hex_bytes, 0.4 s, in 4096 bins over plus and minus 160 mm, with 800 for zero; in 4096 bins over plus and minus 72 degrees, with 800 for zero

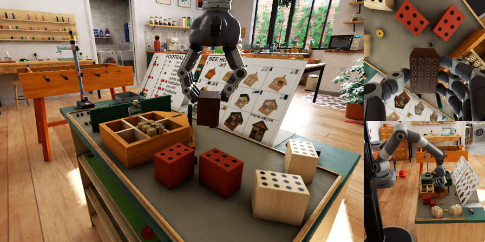R 69 107 472, -2 100 1, -98 -3 18, 48, tips 0 -38 176, 30 34 178, 0 34 178, -30 34 178. Camera 309, 0 36 93, 100 0 0

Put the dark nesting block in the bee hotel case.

6D3B6E8177FB804647C7E800800800800800800800800800800800800
